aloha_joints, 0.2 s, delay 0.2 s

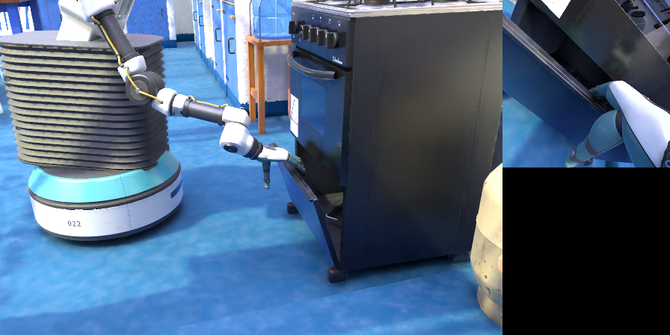R joints 51 6 57 47 -34 -57, 702 -206 266, 29 8 -95, 85 43 30, 96, tips 15 -12 123, 21 110 123, 4 106 125, -13 107 122, -28 104 102. Torso joints 15. Camera 809 -1525 866, -14 91 -39, 99 14 -3
[0.883, 0.101, 0.993, 0.817, -0.588, -0.986, 1.00, 0.015, -0.012, 0.123, 0.021, 0.110, 0.123, 0.004, 0.106, 0.125, -0.013, 0.107, 0.122, -0.028, 0.104, 0.102, 0.015]

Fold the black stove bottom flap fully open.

[0.738, 0.128, 1.149, 0.748, -0.625, -0.908, 1.00, 0.015, -0.012, 0.123, 0.021, 0.103, 0.125, 0.004, 0.106, 0.125, -0.013, 0.107, 0.122, -0.028, 0.104, 0.102, 0.014]
